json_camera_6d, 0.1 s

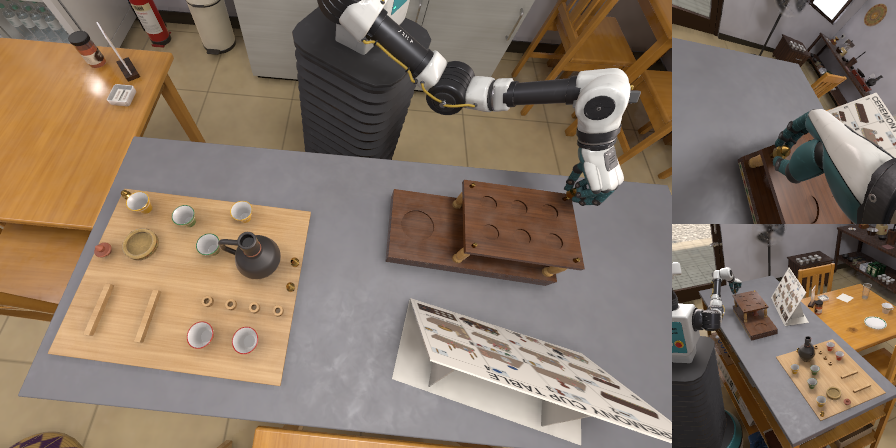R 555 -75 716, -3 41 91, 56 76 -32, 13, tips 15 32 124, 23 59 125, 6 61 125, -10 43 56, -22 42 51. Base. Camera 791, 3 -40 -91
{"arm": {"position": [0.555, -0.075, 0.716], "rotation": [0.828, -0.503, 0.246, 0.560, 0.763, -0.323], "gripper": 0.013, "thumb": [0.015, 0.032, 0.124], "index": [0.023, 0.059, 0.125], "middle": [0.006, 0.061, 0.125], "ring": [-0.010, 0.043, 0.056], "little": [-0.022, 0.042, 0.051]}, "base": [0.000, 0.000, 0.000]}

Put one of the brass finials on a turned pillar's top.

{"arm": {"position": [0.554, -0.069, 0.728], "rotation": [0.828, -0.503, 0.247, 0.560, 0.764, -0.322], "gripper": 0.000, "thumb": [0.018, 0.051, 0.117], "index": [0.021, 0.047, 0.122], "middle": [0.006, 0.052, 0.121], "ring": [-0.010, 0.042, 0.056], "little": [-0.021, 0.041, 0.051]}, "base": [0.000, 0.000, 0.000]}
